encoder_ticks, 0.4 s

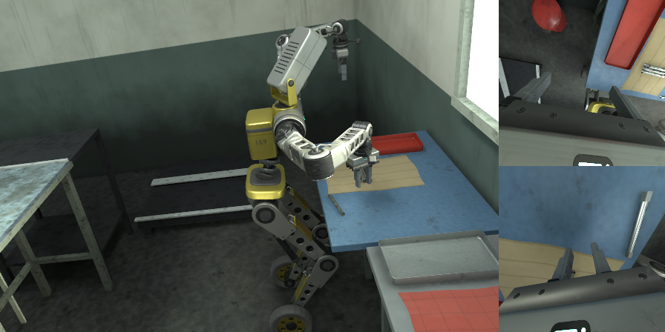R joints 123 75 -118 136 -81 87 -57, 300 -271 62, 0 0 -100, -90 -43 0, 34. L joints -2 131 33 105 -41 102 -146, 312 295 309, 0 0 -100, 0 -100 0, 110. Torso joints 335. Base. Camera 79 -1657 897, -12 88 -46, 99 6 -15
3450,2906,705,3595,1122,3041,1400,34,2029,3544,2428,3239,1581,3207,384,110,335,0,0,2048

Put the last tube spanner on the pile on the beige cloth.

3450,2905,706,3596,1122,3042,1402,34,2027,3545,2428,3238,1581,3207,383,110,335,-26,1,1971
